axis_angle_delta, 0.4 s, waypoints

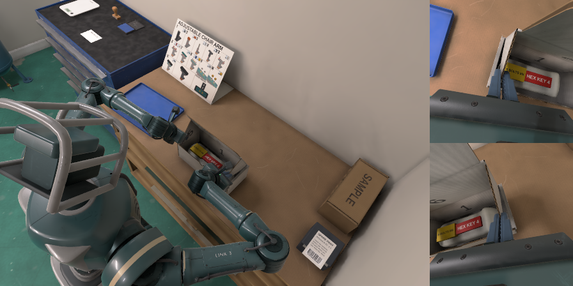R 481 -122 941, 73 -2 -68, -8 -100 -5, 2. L 483 135 944, 58 3 -81, 11 -99 4, 5. Base. Camera 43 -411 1845, 46 38 -80, 70 -71 5

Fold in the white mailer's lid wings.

right position: 0.0 0.0 -0.2; rotation: -0.26 0.50 0.83 0.3; gripper: 0.0
left position: -0.2 0.2 0.3; rotation: 0.01 0.42 -0.91 0.2; gripper: 2.0
base: 0.0 0.0 0.0
